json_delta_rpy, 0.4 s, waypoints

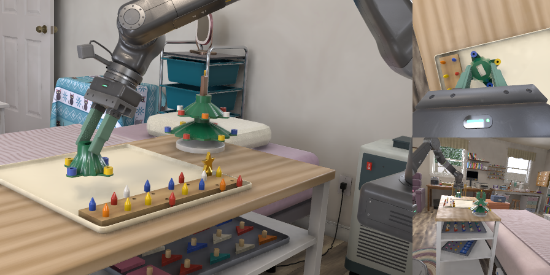R 481 541 907, 4 48 -88, 100 -7 0, 40. Base. Camera -381 1074 1158, 70 -67 -22, -68 -73 6

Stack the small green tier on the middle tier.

{"arm": {"position": {"x": 48.8, "y": -117.0, "z": 69.1}, "rotation": {"roll": 0.0, "pitch": 0.1, "yaw": 0.8}, "grip": 0.32}, "base": {"forward": 0.1, "left": 0.2, "turn_left": 0.0}}
